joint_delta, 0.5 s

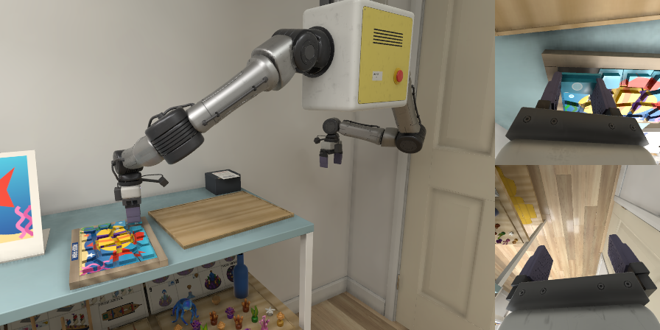R joints -8 38 -7 118 37 -101 22, 338 -356 940, 0 0 -100, 0 -100 0, 94. L joints 9 60 -24 82 61 -74 -107, 407 556 909, 0 0 -100, -93 37 0, 50. Torso joints 520. Base. Camera -565 892 1287, 75 -62 -23, -64 -77 -2

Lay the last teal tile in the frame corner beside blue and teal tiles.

L502492496490495505497496 B500500500
